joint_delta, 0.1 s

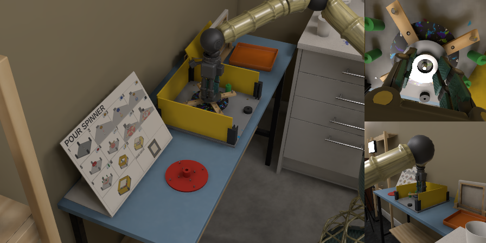R joints 118 29 65 90 -65 -80 -124, 802 -80 86, 0 0 -100, -3 -100 0, 43. Torso joints 461. Base. Camera 331 1327 1173, 30 -71 -64, -92 -38 -1

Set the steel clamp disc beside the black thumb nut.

R516497503491515484494490
